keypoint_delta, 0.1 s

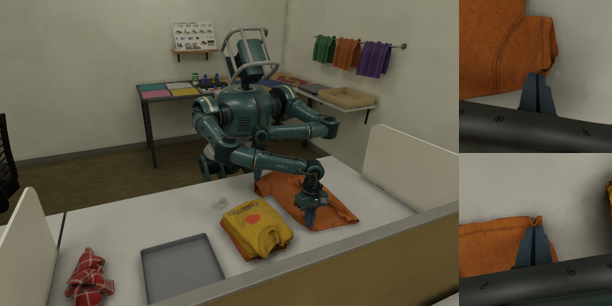R 286 684 772, 2 99 -14, -93 -3 -36, 2. L 120 653 1033, -1 100 0, -96 -1 -30, 2. Base. Camera 706, 0 46 89, 100 0 0

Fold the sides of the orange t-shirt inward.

R505494501491500497499500500 L515482505489499496498501499 B500500500
